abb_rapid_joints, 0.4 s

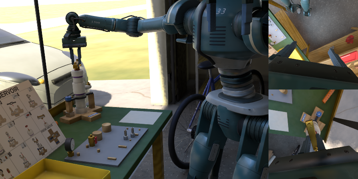R joints 54 77 -37 65 -105 102 -81, 402 -633 280, 1 0 -100, 90 -44 1, 21. L joints 144 68 -103 119 -53 112 -124, 300 292 482, 0 0 -100, 0 100 0, 110. Torso joints 465. Base. Camera 932 962 579, -45 -85 -26, -88 48 -6
T_ROB_R: MoveAbsJ [54.4,77.1,-37.1,65.3,-104.6,102.5,-80.6], vmax, fine, tool0;
T_ROB_R: g_MoveTo 21.0;
T_ROB_L: MoveAbsJ [143.9,68.0,-103.1,118.7,-53.5,112.1,-124.2], vmax, fine, tool0;
T_ROB_L: g_MoveTo 110.0;
Set_torso [464.9];
Set_base [0.0,0.0,0.0];

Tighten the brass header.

T_ROB_R: MoveAbsJ [52.9,76.4,-36.9,64.2,-104.7,101.4,-60.7], vmax, fine, tool0;
T_ROB_R: g_MoveTo 0.0;
T_ROB_L: MoveAbsJ [143.8,67.5,-103.2,118.5,-53.4,111.9,-124.0], vmax, fine, tool0;
